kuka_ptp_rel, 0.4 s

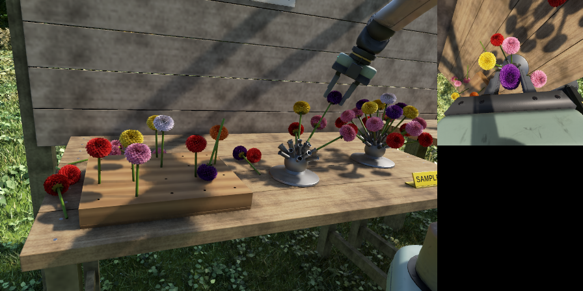R joints 67 13 10 98 19 58 11, 367 -407 250, 38 -1 -93, -90 -22 -37, 41. Torso joints 422. Base. Camera 205 537 349, 49 -82 -30, -84 -53 8

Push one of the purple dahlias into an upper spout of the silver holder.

PTP_REL {A1 -0.35, A2 0.11, A3 0.11, A4 1.03, A5 0.10, A6 -1.23, A7 0.04}
GRIP(37.6)
